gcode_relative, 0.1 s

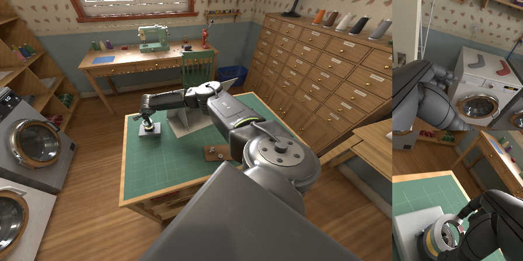R 676 -255 90, 0 0 -100, 99 -10 0, 35, tips 12 7 105, 13 70 105, 5 38 52, -9 35 47, -18 35 43. L 387 464 473, 81 -18 -56, -18 -98 6, 81, tips 13 10 103, 18 -89 104, 3 -89 105, -11 -90 102, -24 -88 86. Base. Head -47 50. Camera 106 -56 637, 44 -48 -76, -73 -68 0

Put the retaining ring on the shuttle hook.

T1 G91 G1 X0.0 Y-0.2 Z-4.6 A0.2 B-0.2 C0.0 S19.7
